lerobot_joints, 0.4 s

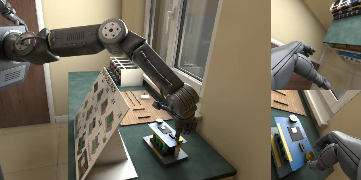R joints 147 71 88 60 -99 -71 -118, 110 -764 113, 0 0 -100, 97 -26 0, 36, tips 12 15 104, 18 64 105, 3 63 105, -10 64 102, -23 66 92. L joints -11 129 31 126 98 -57 60, 446 227 348, 0 0 -100, -100 0 0, 81, tips 13 10 103, 18 -89 104, 3 -90 105, -11 -90 102, -24 -88 86. Torso joints 703. Base. Camera -478 -746 500, 90 24 -38, 28 -96 6
{"right_j1.pos": 146.8, "right_j2.pos": 70.6, "right_j3.pos": 88.1, "right_j4.pos": 59.9, "right_j5.pos": -99.2, "right_j6.pos": -71.1, "right_j7.pos": -118.4, "right_grip.pos": 44, "right_thumb_x.pos": 12.4, "right_thumb_y.pos": 15.2, "right_thumb_z.pos": 104.3, "right_index_x.pos": 17.7, "right_index_y.pos": 63.7, "right_index_z.pos": 105.3, "right_middle_x.pos": 3.2, "right_middle_y.pos": 63.4, "right_middle_z.pos": 104.9, "right_ring_x.pos": -10.1, "right_ring_y.pos": 64.4, "right_ring_z.pos": 102.1, "right_little_x.pos": -23.3, "right_little_y.pos": 65.6, "right_little_z.pos": 91.6, "left_j1.pos": -11.3, "left_j2.pos": 129.3, "left_j3.pos": 31.1, "left_j4.pos": 126.0, "left_j5.pos": 98.3, "left_j6.pos": -56.7, "left_j7.pos": 59.5, "left_grip.pos": 100, "left_thumb_x.pos": 12.6, "left_thumb_y.pos": 10.4, "left_thumb_z.pos": 103.3, "left_index_x.pos": 17.8, "left_index_y.pos": -89.1, "left_index_z.pos": 104.2, "left_middle_x.pos": 3.4, "left_middle_y.pos": -89.6, "left_middle_z.pos": 105.2, "left_ring_x.pos": -10.6, "left_ring_y.pos": -90.1, "left_ring_z.pos": 102.1, "left_little_x.pos": -23.7, "left_little_y.pos": -87.9, "left_little_z.pos": 85.7, "t1.pos": 703.1, "forward.pos": 0.0, "left.pos": 0.0, "turn_left.pos": 0.0}

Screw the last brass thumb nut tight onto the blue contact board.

{"right_j1.pos": 146.3, "right_j2.pos": 72.9, "right_j3.pos": 90.8, "right_j4.pos": 58.5, "right_j5.pos": -99.9, "right_j6.pos": -69.0, "right_j7.pos": -119.1, "right_grip.pos": 44, "right_thumb_x.pos": 12.6, "right_thumb_y.pos": 15.4, "right_thumb_z.pos": 104.4, "right_index_x.pos": 17.7, "right_index_y.pos": 64.0, "right_index_z.pos": 105.2, "right_middle_x.pos": 3.2, "right_middle_y.pos": 63.3, "right_middle_z.pos": 104.9, "right_ring_x.pos": -10.1, "right_ring_y.pos": 64.2, "right_ring_z.pos": 102.1, "right_little_x.pos": -22.7, "right_little_y.pos": 65.5, "right_little_z.pos": 91.4, "left_j1.pos": -11.3, "left_j2.pos": 129.2, "left_j3.pos": 31.0, "left_j4.pos": 126.0, "left_j5.pos": 98.3, "left_j6.pos": -56.7, "left_j7.pos": 59.5, "left_grip.pos": 100, "left_thumb_x.pos": 12.6, "left_thumb_y.pos": 10.3, "left_thumb_z.pos": 103.3, "left_index_x.pos": 17.8, "left_index_y.pos": -89.1, "left_index_z.pos": 104.2, "left_middle_x.pos": 3.4, "left_middle_y.pos": -89.6, "left_middle_z.pos": 105.2, "left_ring_x.pos": -10.6, "left_ring_y.pos": -90.1, "left_ring_z.pos": 102.1, "left_little_x.pos": -23.7, "left_little_y.pos": -87.9, "left_little_z.pos": 85.7, "t1.pos": 703.1, "forward.pos": -0.1, "left.pos": -0.1, "turn_left.pos": 0.0}
